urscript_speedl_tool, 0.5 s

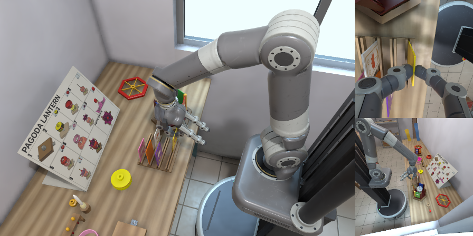R -31 848 572, 10 99 -3, 96 -10 -26, 0, tips 0 -13 176, 30 124 157, 0 9 178, -30 122 159. Base. Camera 970, -2 79 61, 100 2 0

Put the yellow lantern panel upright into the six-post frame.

speedl(in_tool([0.000, 0.010, -0.094, 0.00, 0.00, 0.00]), a=5)
rq_move(255)
set_thumb([0.000, 0.012, -0.005])
set_index([0.000, -0.025, 0.016])
set_middle([0.000, -0.016, -0.010])
set_ring([0.000, -0.029, 0.020])
set_base([0.000, 0.000, 0.000])
